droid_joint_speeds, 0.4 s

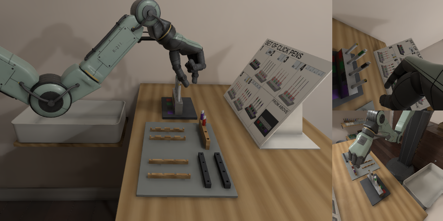R joints -12 41 93 -3 -88 -21, 791 143 977, 23 -21 -95, 88 46 12, 8, tips 19 37 149, 21 76 150, 8 52 89, -14 48 79. Torso joints 541. Camera 544 -578 1225, 20 88 -43, 98 -21 3

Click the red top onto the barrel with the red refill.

[0.31, 0.02, -0.12, 0.72, 0.00, -0.75, 0.93, 0.000, 0.000, 0.000, 0.000, 0.000, 0.000, 0.000, 0.000, 0.000, 0.000, 0.000, 0.000, 0.000]
